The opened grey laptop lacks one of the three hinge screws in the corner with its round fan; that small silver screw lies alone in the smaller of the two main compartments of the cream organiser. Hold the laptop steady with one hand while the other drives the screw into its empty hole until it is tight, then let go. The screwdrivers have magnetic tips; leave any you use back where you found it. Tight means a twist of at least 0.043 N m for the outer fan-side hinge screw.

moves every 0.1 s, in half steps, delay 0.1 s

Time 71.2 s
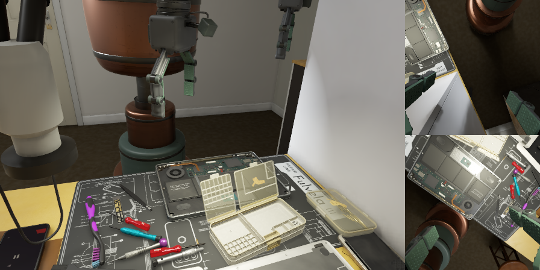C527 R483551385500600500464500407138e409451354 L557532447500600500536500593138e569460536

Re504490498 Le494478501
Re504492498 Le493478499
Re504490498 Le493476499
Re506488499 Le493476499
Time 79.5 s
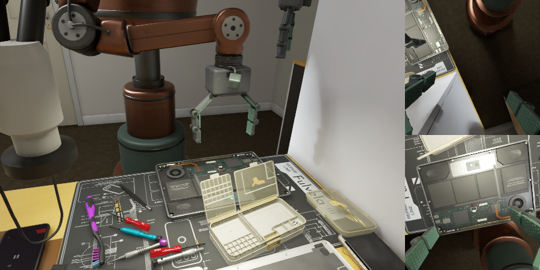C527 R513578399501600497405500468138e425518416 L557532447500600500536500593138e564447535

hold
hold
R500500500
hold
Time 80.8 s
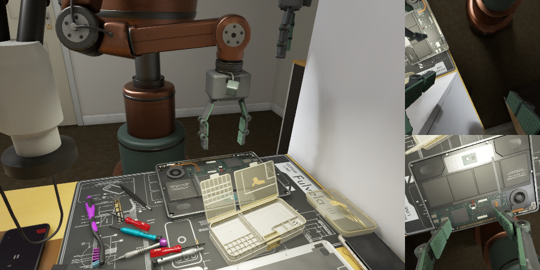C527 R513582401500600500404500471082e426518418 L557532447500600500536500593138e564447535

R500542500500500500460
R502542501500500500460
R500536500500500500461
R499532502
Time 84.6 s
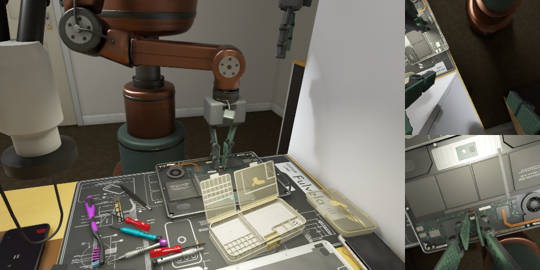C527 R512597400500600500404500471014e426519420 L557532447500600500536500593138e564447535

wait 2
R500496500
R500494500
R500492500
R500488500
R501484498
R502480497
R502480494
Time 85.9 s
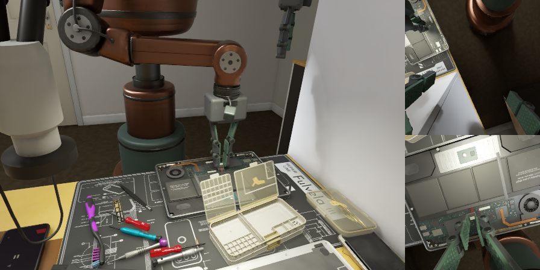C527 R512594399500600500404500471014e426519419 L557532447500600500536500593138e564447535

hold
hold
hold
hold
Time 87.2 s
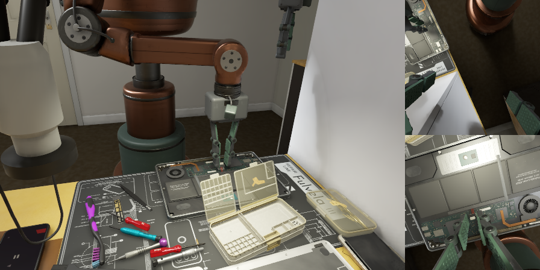C527 R513594398500600500404500471019e427518419 L557532447500600500536500593138e564447535

R499492502
R497482500
R486470492500494500500
R468460479500484500500
R437460457500470500500
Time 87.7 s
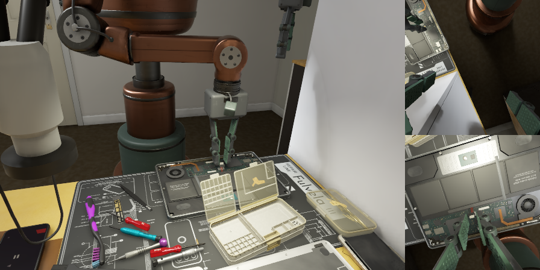C527 R512591398500600500404500470019e426518418 L557532447500600500536500593138e564447535

R407464437500456500500
R383472419503444502500
R370476409506438505500
R367482404514436514500
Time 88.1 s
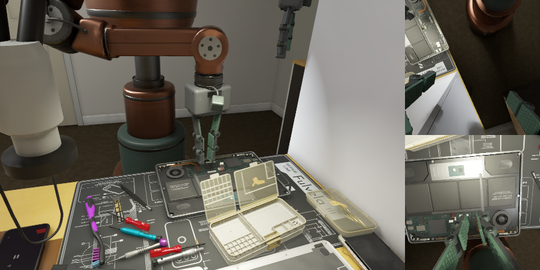C527 R496585387499600500415500447019e410513408 L557532447500600500536500593138e564447535

R369490395521436525500
R372496391530438536500
R374500385537440547500
R387504385538444548500
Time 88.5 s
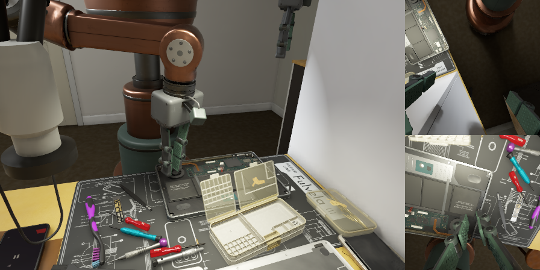C527 R479585374486599508434497425019e404505397 L557532447500600500536500593138e564447535

R402510386535450546500
R431522397525462536500
R460534409517476524500
R485536429507486513500
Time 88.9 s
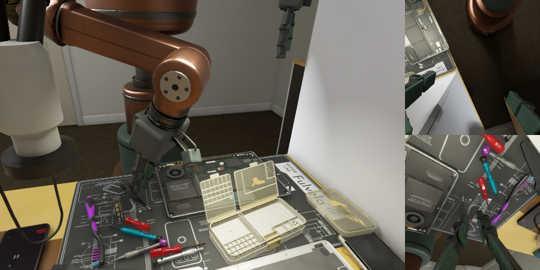C527 R464588356460590519457500410019e416496382 L557532447500600500536500593138e564447535

R498534448
R505522468
hold
R502504494
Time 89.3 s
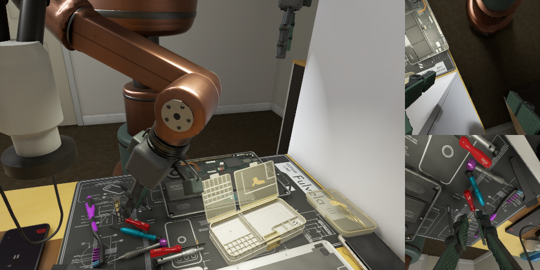C527 R464592349457588519460500409019e424496381 L557532447500600500536500593138e564447535

hold
hold
hold
R500502500
R497504500
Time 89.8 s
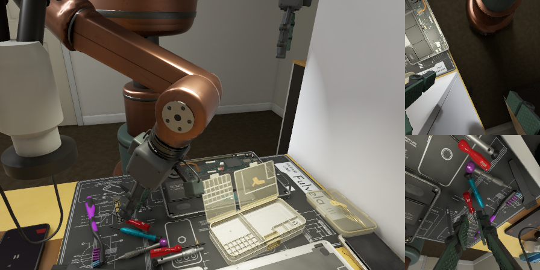C527 R464592349457588519460500408019e424496381 L557532447500600500536500593138e564447535

R496508502
R495510503
R493512505
R493512505
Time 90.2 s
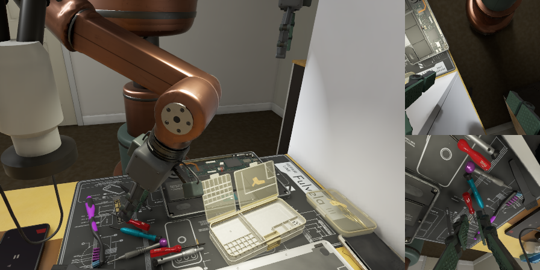C527 R463593349457588519460500408019e424496381 L557532447500600500536500593138e564447535

R492512504
R492512504
R492512504
R493512505
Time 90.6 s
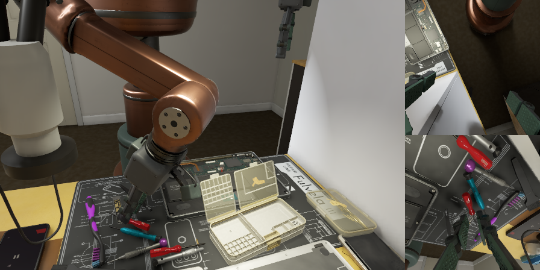C527 R462595349457588519460500408019e424497382 L557532447500600500536500593138e564447535

R493512505
R495512503
R496510502
R499508502
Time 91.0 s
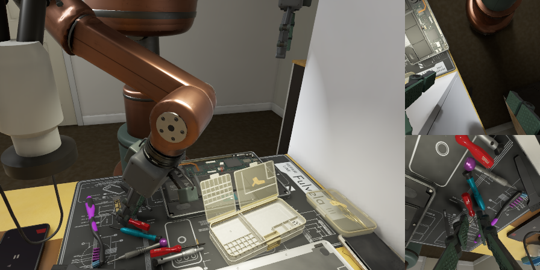C527 R461597350457588519460500408019e424497382 L557532447500600500536500593138e564447535

R499506502
R499506502
R499506502
R499506502
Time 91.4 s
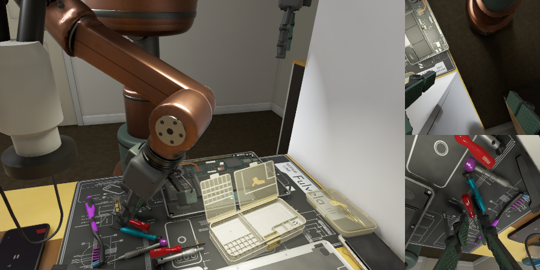C527 R461598350457588519460500408019e425498383 L557532447500600500536500593138e564447535

R499506502
R499508502
hold
R499500502
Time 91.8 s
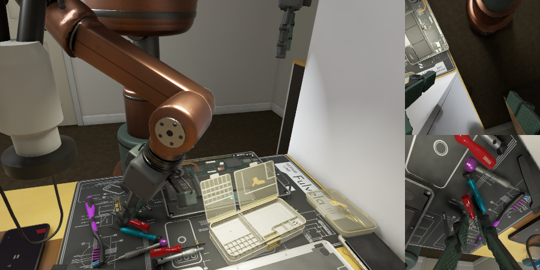C527 R461599350457588519460500408019e425498383 L557532447500600500536500593138e564447535

hold
hold
hold
hold
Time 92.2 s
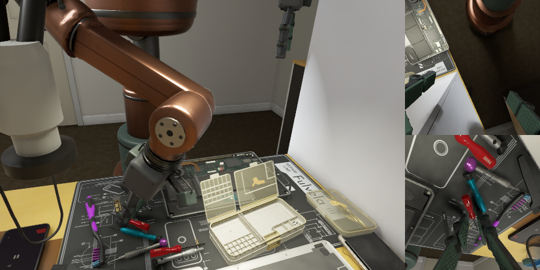C527 R461599350457588519460500408019e425498383 L557532447500600500536500593138e564447535

hold
R497500500500500500490
hold
hold
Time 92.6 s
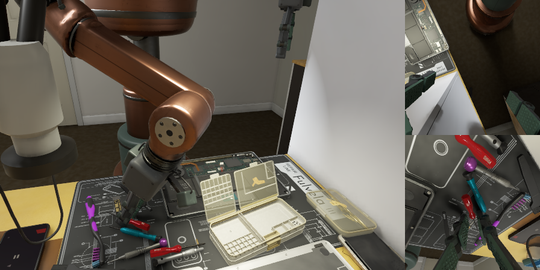C527 R461599350457588519460500408015e424498383 L557532447500600500536500593138e564447535

hold
hold
hold
hold
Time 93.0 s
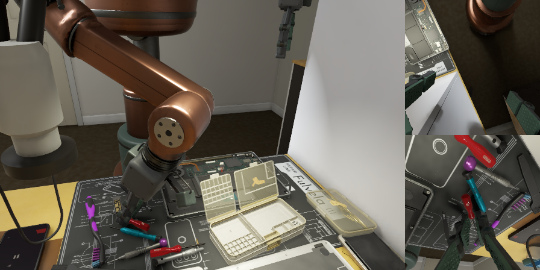C527 R461599350457588519460500408012e424498383 L557532447500600500536500593138e564447535

hold
R502488501 L496504499498494506460
R506476502501500498500 L491510498497486513460
R515460510500498490500 L482520493493472528460
R531448522502492478500 L473530492489458540460
R552446541503484461500 L464540487486446553460
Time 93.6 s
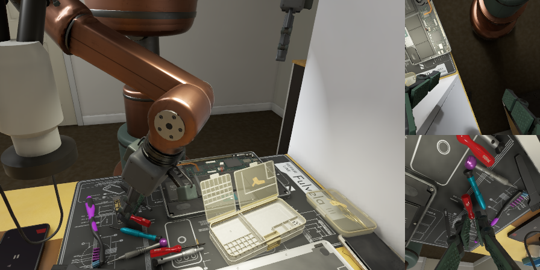C527 R462595351460590518461501408012e420497382 L555534446490599497526505596117e564450536

R569446558504478447500 L460546486484438559460
R584450572505474435500 L458548485483434563460
R591452578505472430500 L458550485483434566460
R595454580506470425500 L458548482483432566460
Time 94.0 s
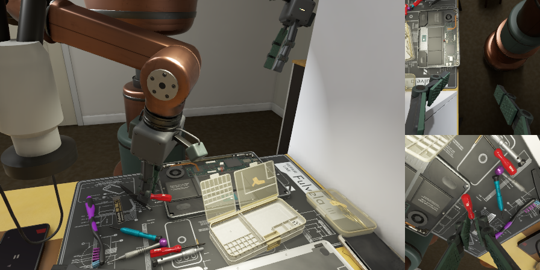C527 R472588359481597516472510405012e409496383 L550540444466593484495515599093e562459541

R596454582504470424500 L458548482482432568460
R598456583505468423500 L459548480483432566460e456594562
R598454583504468421500 L461548482482432565460e446596564
R598454583504470421500 L462550480480432563460e436600564
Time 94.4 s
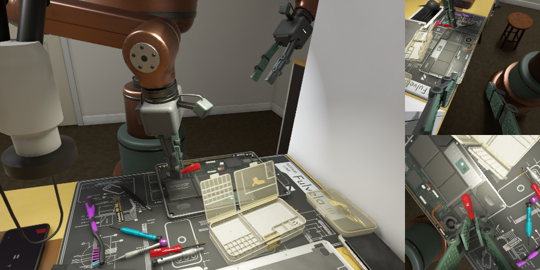C527 R488581372521596519497520402012e393496391 L543549441445572458452513587055e555477552

R596454582504470421500 L462550474475432560500e422608566
R596454582504470421500 L462554464468432553500e405616562
R595454583504470421500 L462558452458432543500
R593454582504470421500 L465562441451430533500
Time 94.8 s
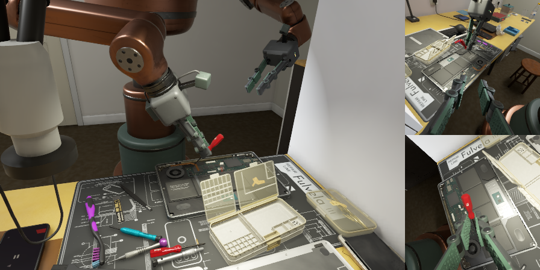C527 R501575383549583525517519403012e387498396 L538555437444551434426506567024e547489559

R593454582505470423500e505524535 L467564433446428523500
R590456579504470424500e521530532 L470562432445428518500
R587458574505472430500e535538533 L471560436449432513500
R572464560503478441500 L476550450458444510500
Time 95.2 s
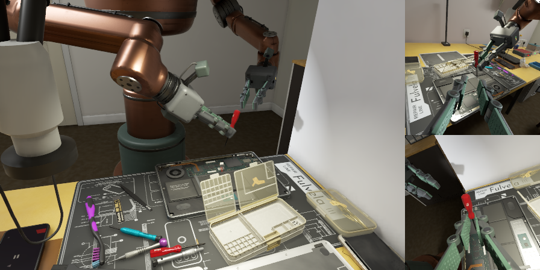C527 R516567397575555538540508409012e388502403 L532566426471519406405508530024e516512560

R554472545502484456500 L481538462471458508500
R533482529501490473500 L487522477482474503500
hold
hold
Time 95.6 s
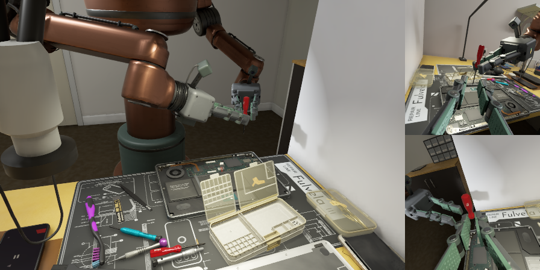C527 R523564402581540544547501412012e392506406 L530570422488506401401507512024e501518554

hold
hold
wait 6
L500500487
L498502470
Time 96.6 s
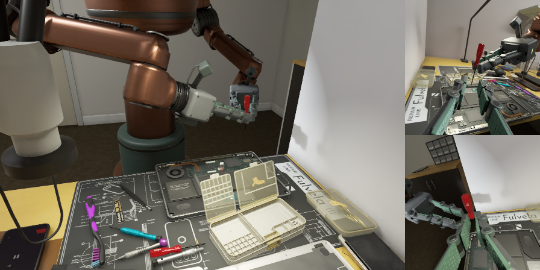C527 R523564402581539544548500412012e392507407 L530571421489505401401507511024e499519553

L495506448
L494508431
L491510431
L492508440500500500476
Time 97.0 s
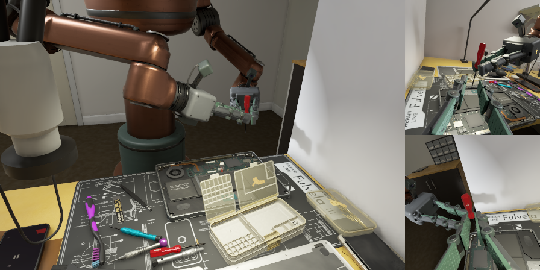C527 R523564402581539544548500412012e392507407 L529571414489505401401507511024e500517542

L494506462
L496504479
L499502492
hold
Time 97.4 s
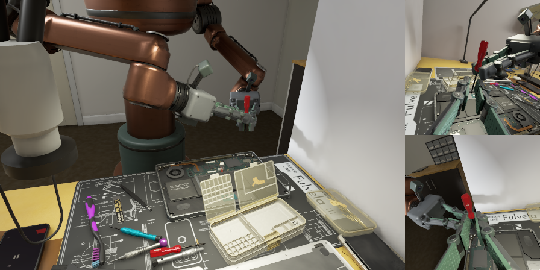C527 R523564402581539544548500412012e392507407 L528572408489505401401507511004e501515536

R499498502
hold
hold
hold
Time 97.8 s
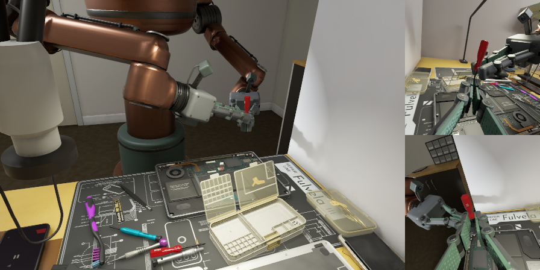C527 R523564402581539544547500412012e392507407 L528572408489505401401507511001e501515536

hold
R499498502500498500511
hold
hold
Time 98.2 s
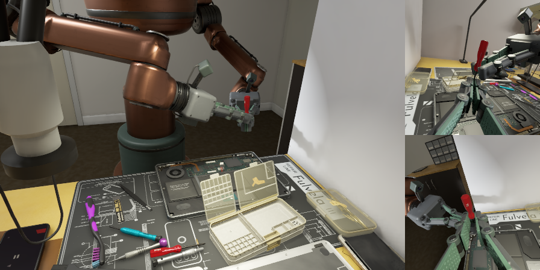C527 R523564402581539544548500412018e392507407 L528572408489505401401507511001e501515536

hold
R502500501499500502500
R502498501493500512500
R502496504484500526500
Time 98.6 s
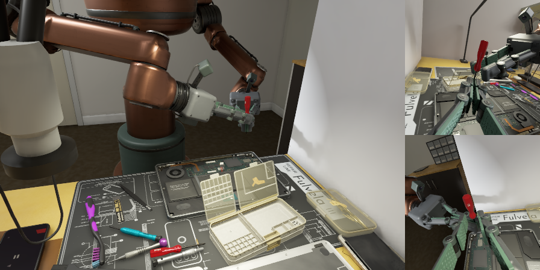C527 R523564402581539544548500412023e392507406 L528572408489505401401507511001e501515536

R505492504476500543500
R505488507470500553500
R509486505464500561500
R509486505462502567500e575502460
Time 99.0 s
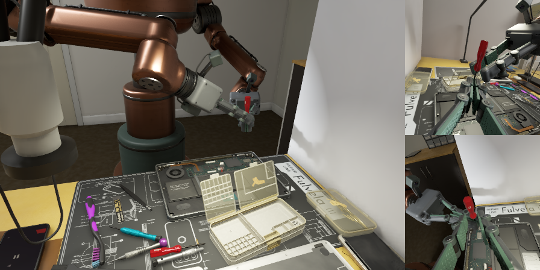C527 R523563403572556541549501413023e393503400 L528572408489505401401507511001e501515536

R513488503458502572500e605510461
R513490503458504572500
R513492500458502572500
R512494502459502567500
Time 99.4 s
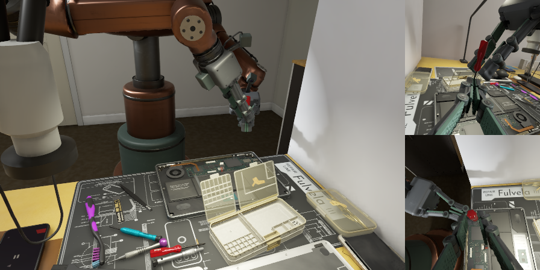C527 R525562404543587525549501413024e410504392 L528572408489505401401507511001e501515536

R510494500464500561500
R509496502469500552500
R504496501479500537500
R502498501488500521476
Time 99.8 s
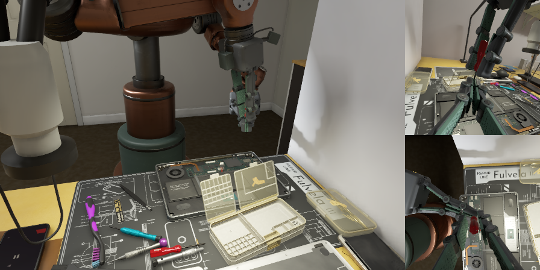C527 R527561404514599508548500412024e431503389 L528572408489505401401507511001e501515536

hold
hold
hold
hold
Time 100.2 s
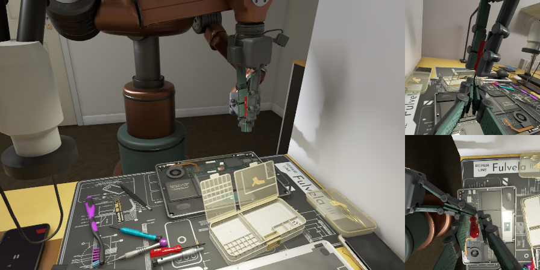C527 R527561404508600504548500412023e434503389 L528572408489505401401507511001e501515536

hold
hold
hold
hold
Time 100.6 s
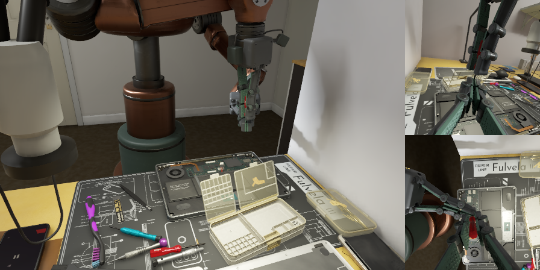C527 R527561404508600504548500412013e434503389 L528572408489504401401508511001e501515536

hold
hold
hold
L501500498502500501510
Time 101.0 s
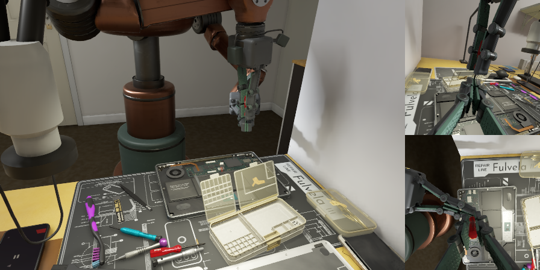C527 R527561404508600505548500412011e434503389 L528572408489504401401508511001e501515535

L501500498502500501508
hold
hold
hold
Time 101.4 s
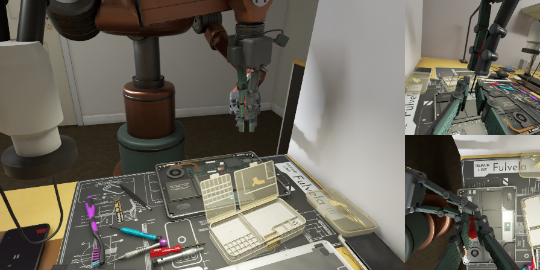C527 R527561405508600504548500412011e434503389 L528572408489505401401507511014e501515535

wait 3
L499500502
hold
hold
L503500510
R500500500500502500500 L502500520
R492506491499508502500 L503502538
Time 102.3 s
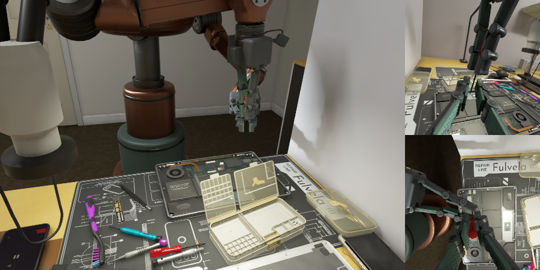C527 R527561404508600504548500412011e434503389 L529572409489505401401507511014e501515537

R482514478500518503500 L499506553504500501486
R463528453499538504500 L489524555512498502500
R446542429499554507500 L474544546522498502500e496514569
R431552410498570509500 L458570528532498505500
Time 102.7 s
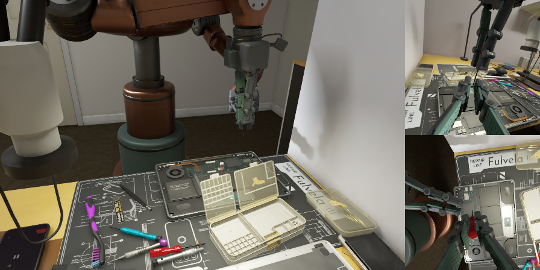C527 R524563401507600503538501408011e432503389 L528574415489508401401506511005e500517543

R420560398497578510500 L446586513539498506500
R417558393497580510500 L447592506539500506500
R416552390497578510500 L455586502535500505500
R415540392498572506500 L470572502524500502500
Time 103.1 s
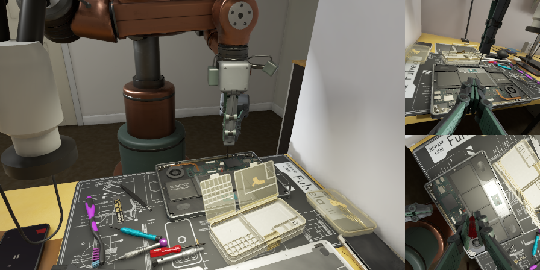C527 R513572386502600501500501400011e423505392 L521586417490526404401502511000e501518549

R416528390499568504500 L482558501
R415518392499562502500 L490540500507500501500
R416510390499560502500 L494528501
R418506391499558502500
